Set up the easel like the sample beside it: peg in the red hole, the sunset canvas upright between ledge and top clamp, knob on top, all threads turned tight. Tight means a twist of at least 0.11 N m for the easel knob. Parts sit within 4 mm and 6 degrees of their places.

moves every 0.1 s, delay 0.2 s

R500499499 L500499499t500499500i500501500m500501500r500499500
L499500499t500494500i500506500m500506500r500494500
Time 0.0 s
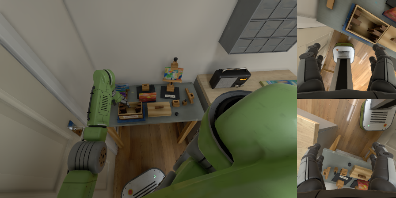C554 R588660320500600500412500453126t518426647i518574647m482574647r482426647e537615266 L452653348500600500588500547126t518574647i518426647m482426647r482574647e451606272

L497502498t500488500i500512500m500512500r500488500
L496504498t500489500i500512500m500512500r500488500
R499499498 L495504498t500491500i500511500m500511500r500489500
L495504499t500494500i500511500m500511500r500489500
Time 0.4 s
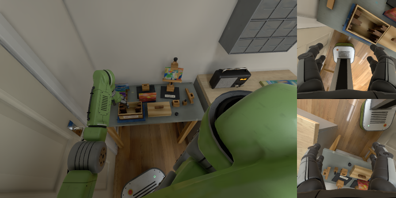C554 R589660320500600500412500453126t518426647i518574647m482574647r482426647e537615266 L451654348500600500588500547110t518563647i518437647m482437647r482563647e451606272

L494505499t500495500i500511500m500511500r500489500
L494506499t500495500i500511500m500511500r500489500
L493507499t500493500i500511500m500511500r500489500
L492507499t500492500i500511500m500511500r500489500
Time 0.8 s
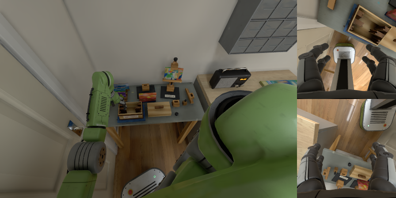C554 R588659320500600500412500453126t518426647i518574647m482574647r482426647e537615266 L449657348500600500588500547090t518556647i518450647m482450647r482550647e450607272

L492508499t500491500i500512500m500512500r500488500
L492508498t500491500i500512500m500512500r500488500
L491508498t500491500i500511500m500511500r500489500
L492507499t500492500i500505500m500505500r500495500
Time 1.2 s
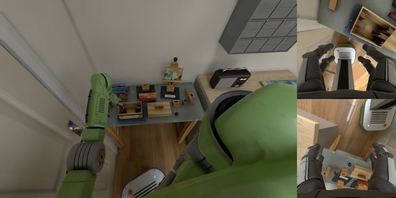C554 R588659320500600500412500453126t518426647i518574647m482574647r482426647e537615266 L446660348500600500588500547066t518545647i518464647m482464647r482536647e449609272

L493508499t500490500i500504500m500504500r500496500
L493507499t500497500i500506499m500506499r500494499
L493506498t500488497i500521494m500521494r500479494
L494505499t500496500i500500499m500500499r500500499
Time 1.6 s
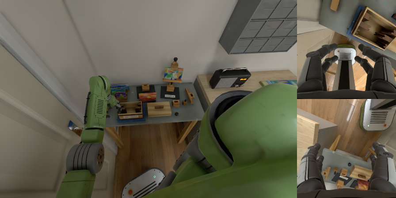C554 R589659320500600500412500453126t518426647i518574647m482574647r482426647e537615266 L443664348500600500588500547048t518535647i518471647m482471647r482529647e448610272

L495505498t500492499i500504499m500504499r500496499
L496504498t500501501i500489503m500489503r500511503
L496504498
L496503499
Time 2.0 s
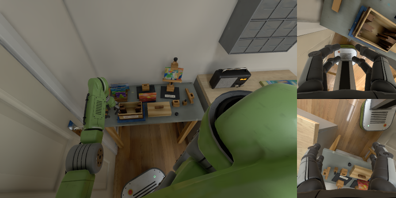C554 R589659320500600500412500453126t518426647i518574647m482574647r482426647e537615266 L441666348500600500588500547035t518528646i518477645m482477645r482523645e447611271

L497502499
L498501499
hold
hold
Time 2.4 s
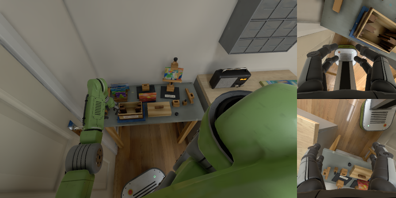C554 R589659320500600500412500453126t518426647i518574647m482574647r482426647e537615266 L440667348500600500588500547043t518530646i518471647m482471647r482529647e446612271

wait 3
L500499497
hold
hold
L499499499
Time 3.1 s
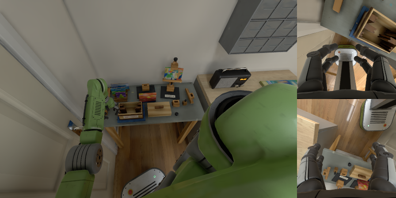C554 R589659320500600500412500453126t518426647i518574647m482574647r482426647e537615266 L440667348500600500588500547043t518530647i518471647m482471647r482529647e446612271

hold
B501500499
B506499490
B516497475
B527494458
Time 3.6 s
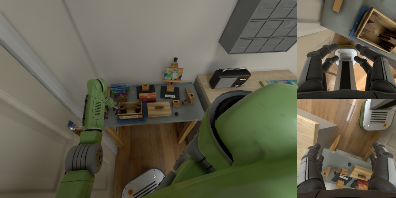C554 R588659320500600500412500453126t518426647i518574647m482574647r482426647e537615266 L439667348500600500588500547043t518530646i518471647m482471647r482529647e446612272

B536491445
B542490435
B545489429
B546488427
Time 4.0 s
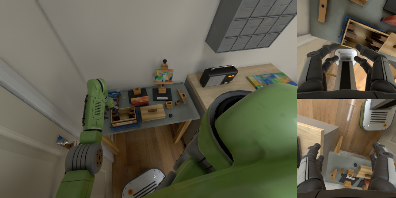C554 R589659321500600500412500453126t518426647i518574647m482574647r482426647e537615267 L439667349500600500588500547043t518530646i518470647m482470647r482529647e447612273

B543489431
B539490439
B531493451
B521495465
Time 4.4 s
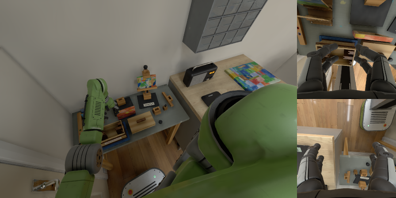C554 R589660319500600499412500453126t518426647i518574647m482574647r482426647e537615264 L440668347500600499588500547043t518530647i518470647m482470647r482529647e447612270

B510498482
hold
hold
hold
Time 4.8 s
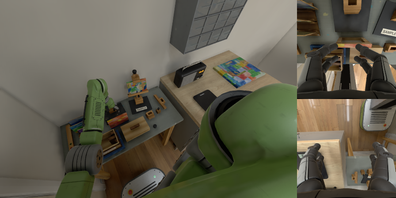C554 R589660319500600499412500453126t518426647i518574647m482574647r482426647e537614264 L440667347500600499588500547043t518530647i518470647m482470647r482530647e447612269

hold
hold
hold
hold
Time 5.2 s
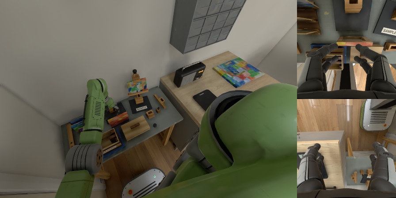C554 R588659320500600500412500453126t518426647i518574647m482574647r482426647e537615266 L439667348500600500588500547043t518530647i518470647m482470647r482530647e446612272

hold
hold
L489499490
L477500483501500501500
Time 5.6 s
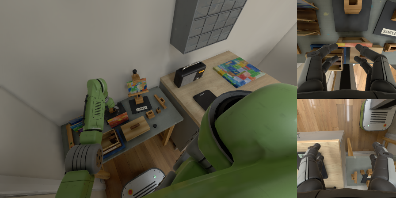C554 R589659320500600500412500453126t518426647i518574647m482574647r482426647e537615265 L439667348500600500588500547043t518530647i518470647m482470647r482530647e446612271

L465501476502500501500
L458499471
L452497468501500501500
L450496468501500501500
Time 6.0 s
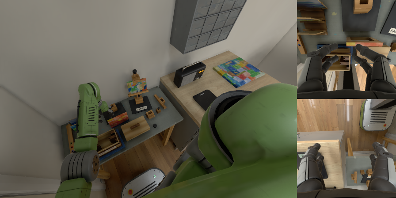C554 R588659320500600500412500453126t518426647i518574647m482574647r482426647e537615266 L427667339499600502588500547043t518530647i518470647m482470647r482530647e442615263

L449496469
L448498471
L448501473500500501500
L447506475
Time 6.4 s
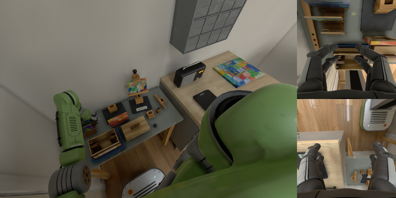C554 R589659320500600500412500453126t518426647i518574647m482574647r482426647e537615266 L406666327499600503588500547043t518530647i518470647m482470647r482530647e436616255

L448514478
L450521482499499500500
L454531488
L459538494499500500500
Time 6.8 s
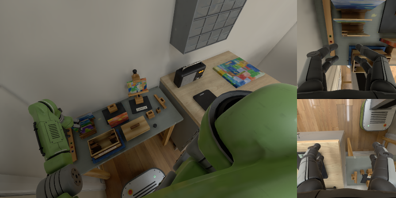C554 R589659320500600500412500453126t518426647i518574647m482574647r482426647e537615266 L384672318499600503588500547043t518530647i518470647m482470647r482530647e429616253

L467544500499500500500
L475545504499499500500
L484538505
L489527504
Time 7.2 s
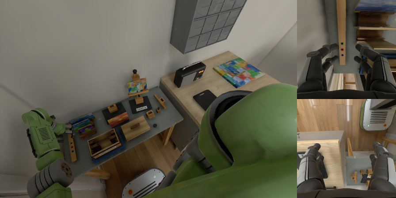C554 R589659320500600500412500453126t518426647i518574647m482574647r482426647e537615266 L370689317500600500588499548043t518530647i518470647m482470647r482530647e419617258

L495515502
L499506501
L501500500500500500500
L501499500
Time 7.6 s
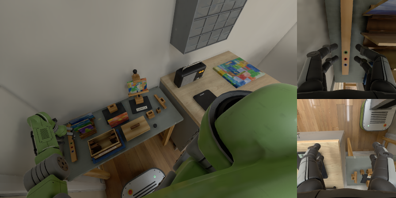C554 R589659320500600500412500453126t518426647i518574647m482574647r482426647e537615266 L366697318500600501588500548043t518530647i518470647m482470647r482530647e416617261

hold
hold
hold
hold
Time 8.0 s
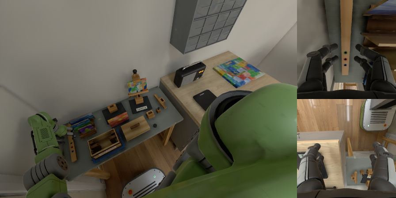C554 R589659320500600500412500453126t518426647i518574647m482574647r482426647e537615266 L366697318500600500588500548043t518530647i518470647m482470647r482530647e416617262

hold
L501499500
L501499500
hold
L501499499
hold
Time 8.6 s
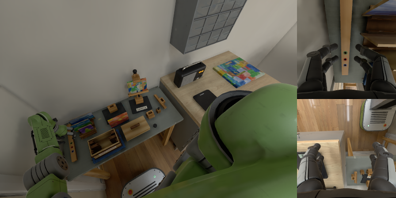C554 R589659320500600500412500453126t518426647i518574647m482574647r482426647e537615266 L367697319500600500588500548043t518530647i518470647m482470647r482530647e416617262

L500504499
L499514498
L498520498
L499521498
L499517499500500501500
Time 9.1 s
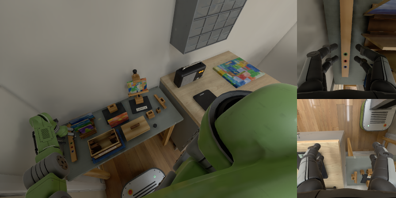C554 R589659320500600500412500453126t518426647i518574647m482574647r482426647e537615266 L366702318500600500588500548043t518530647i518470647m482470647r482530647e415617263

L501514498
L501508499
L501503499
hold
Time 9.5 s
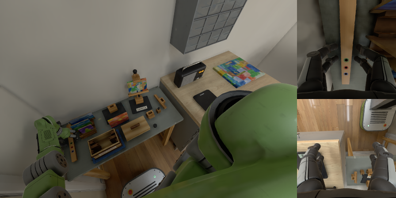C554 R589659320500600500412500453126t518426647i518574647m482574647r482426647e537615266 L366708318500600500588500548043t518530647i518470647m482470647r482530647e414618264

hold
Lt500495500i500506500m500506500r500494500
Lt500489500i500511500m500511500r500489500
Lt500496499i500507498m500507498r500493498
Lt500487496i500520493m500520493r500480493
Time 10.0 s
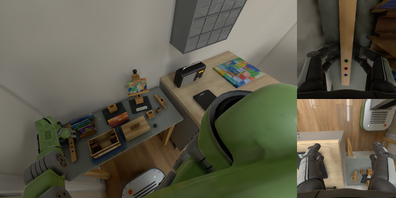C554 R589659320500600500412500453126t518426647i518574647m482574647r482426647e537615266 L366708318500600500588500548038t518527647i518473647m482473647r482527647e414618264

Lt500497500i500505499m500505499r500495499
Lt500486496i500518494m500519494r500481494
Lt500477490i500531485m500532485r500467484
Lt500472486i500538479m500539478r500461478
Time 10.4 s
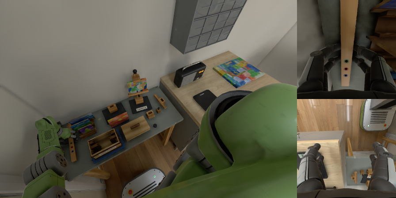C554 R589659320500600500412500453126t518426647i518574647m482574647r482426647e537615266 L366708318500600500588500548026t518522646i518480646m482479646r482521646e414618264

Lt500475488i500536481m500536481r500464481
Lt500477490i500534483m500534483r500466483
Lt500478490i500533484m500533484r500467484
Li500532484r500468484
Lt500479491i500532485m500532485r500468485
L500492499r500469485
L500480499i500531485
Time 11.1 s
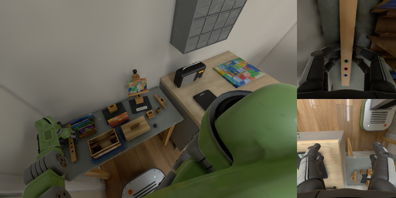C554 R589659320500600500412500453126t518426647i518574647m482574647r482426647e537615266 L366708318500600500588500548024t518520646i518480646m482480646r482520646e414618264

L504465498500499503500
L512451494501496509500
R501500499 L519443491501493515500
L524439489502490519500
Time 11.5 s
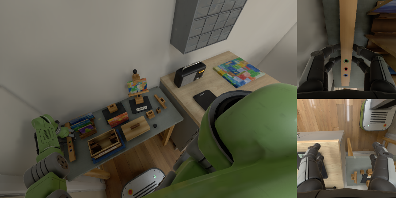C554 R589659320500600500412500453126t518426647i518574647m482574647r482426647e538615266 L367698318497600500587503549024t518520646i518480646m482480646r482520646e420620258

L528440494504489521500
L532443502507489523500
L535448513511490525500
L538454523515492525500
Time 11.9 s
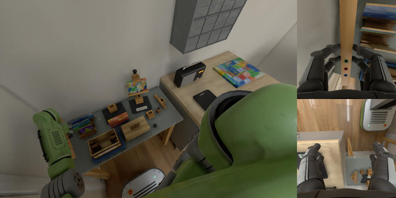C554 R588659320500600500412500453126t518426647i518574647m482574647r482426647e537615266 L376674315469595504576522561024t518520646i518480646m482480646r482520646e437623247

L539463532518494524500
L540471540520496523500
L539480546522500521500
L538487550523503519500
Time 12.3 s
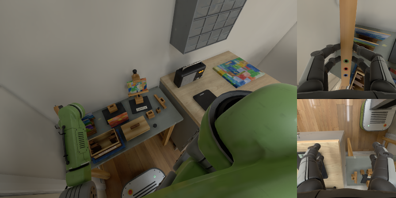C554 R588659320500600500412500453126t518426647i518574647m482574647r482426647e537615266 L390655326438576518559531575024t518520646i518480646m482480646r482520646e447626242

L537495552522506516500
L535500553522509514500
L533505553522513511500
L532509553521516509500
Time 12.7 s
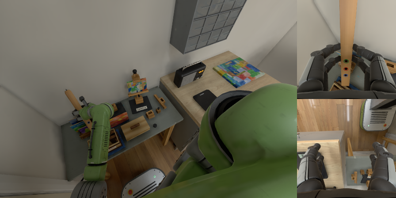C554 R588659320500600500412500453126t518426647i518574647m482574647r482426647e537615266 L405650348422549540555521581024t518520646i518480646m482480646r482520646e452630247

L530513552519519507500
L528515551517522504500
L524515544514522502500
L518513534510519501500
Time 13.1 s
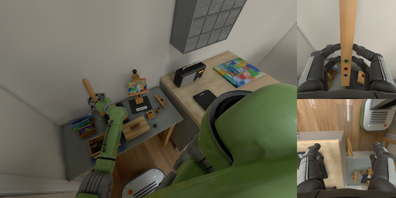C554 R588660320500600500412500453126t518426647i518574647m482574647r482426647e537615266 L418653371430524567570507571024t518520646i518480646m482480646r482520646e454633253

L511510522506514500500
L504505510
L500501501501503499500
hold
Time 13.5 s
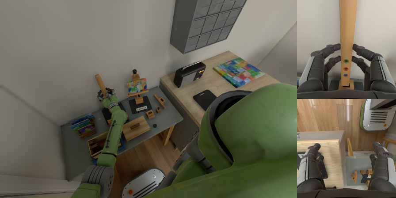C554 R588660320500600500412500453126t518426647i518574647m482574647r482426647e537615266 L426658385447513584585500553024t518520646i518480646m482480646r482520646e454633257

hold
hold
hold
hold
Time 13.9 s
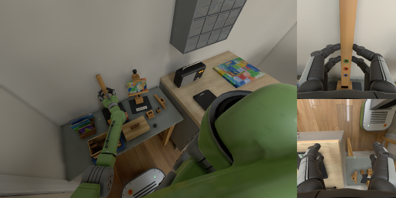C554 R588660320500600500412500453126t518426647i518574647m482574647r482426647e537615266 L426658385448513585585500552024t518520646i518480646m482480646r482520646e453633257

hold
L499499498
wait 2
L499499499
hold
L499500499r500470486
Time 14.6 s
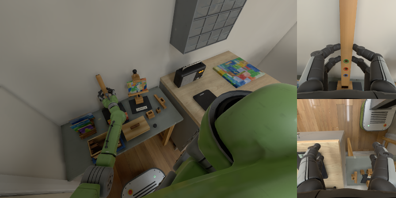C554 R588660320500600500412500453126t518426647i518574647m482574647r482426647e537615266 L426658385448513585585500552024t518520646i518480646m482480646r482520646e453633257

L499505497500501500500
L499510496
L499511496
L500509498501501500500
L500512497
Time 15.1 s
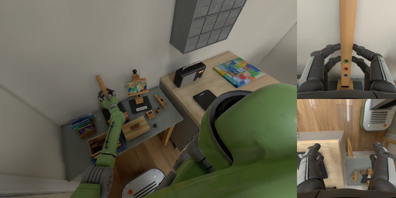C554 R588660320500600500412500453126t518426647i518574647m482574647r482426647e537615266 L426661384449513585586500551024t518520646i518480646m482480646r482520646e453634256

L501515497
L501516497
L501516497
L500513496
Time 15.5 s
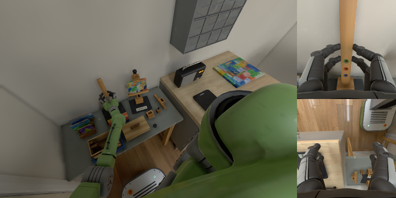C554 R588660320500600500412500453126t518426647i518574647m482574647r482426647e537615266 L426667384450513586586499551024t518520646i518480646m482480646r482520646e453634257

L500509497
L500504498
hold
hold
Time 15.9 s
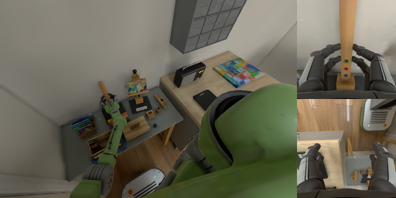C554 R588660320500600500412500453126t518426647i518574647m482574647r482426647e537615266 L426672383450513586586499551024t518520646i518480646m482480646r482520646e453634258

Lt500484494i500524490m500525490r500477491
L500500499t500495499i500509498m500509498r500492498
Lt500501500i500499500m500499500r500501500
Lt500501500i500499500m500499500
L500499498t500501500i500498500m500498500r500501500
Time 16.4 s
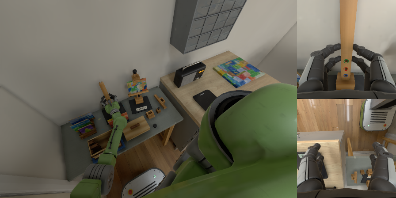C554 R588660320500600500412500453126t518426647i518574647m482574647r482426647e537615266 L426672383450513586586499551026t518522646i518479646m482479646r482521646e453634258

L500499496t500502500i500498500m500498500r500501500
L504497490t500505500i500495500m500495500r500505500
L508495484t500505500i500495500m500495500r500506500
L510495482
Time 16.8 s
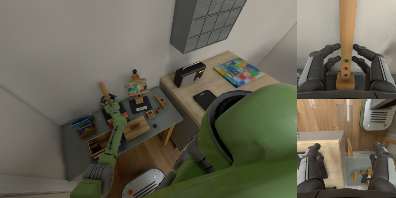C554 R588660320500600500412500453126t518426647i518574647m482574647r482426647e537615266 L427672382450513586586499551032t518524646i518476646m482476646r482523646e453635256

L509495484
L505497490t500501500i500499500m500499500
L502498495i500499500
hold
